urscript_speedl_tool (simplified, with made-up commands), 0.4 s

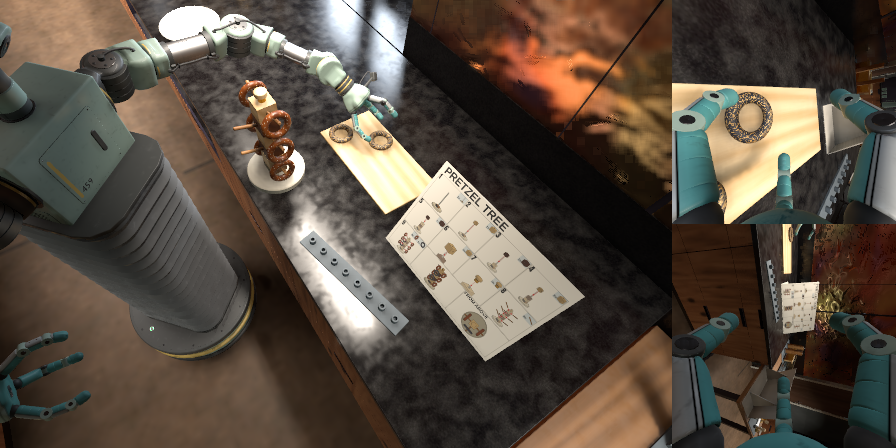R -480 721 113, 80 31 51, 50 -81 -30, 112, tips 0 -64 147, 56 32 147, -56 31 147. L 152 886 888, 72 59 -36, 55 -80 -22, 112, tips 0 64 146, 56 -32 146, -55 -32 147. Base. Camera 1888, 1 87 50, 100 -1 0

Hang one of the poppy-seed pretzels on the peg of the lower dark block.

right: speedl(in_tool([0.000, 0.000, -0.001, 0.00, 0.00, 0.00]), a=5)
right: rq_move(54)
right: set_thumb([0.000, 0.000, 0.000])
right: set_index([0.000, 0.000, 0.000])
right: set_middle([0.000, 0.000, 0.000])
left: speedl(in_tool([0.002, -0.002, 0.009, -0.02, 0.00, 0.07]), a=5)
left: rq_move(53)
left: set_thumb([0.000, 0.000, 0.000])
left: set_index([0.000, 0.000, 0.000])
left: set_middle([0.000, 0.000, 0.000])
set_base([0.000, 0.000, 0.000])
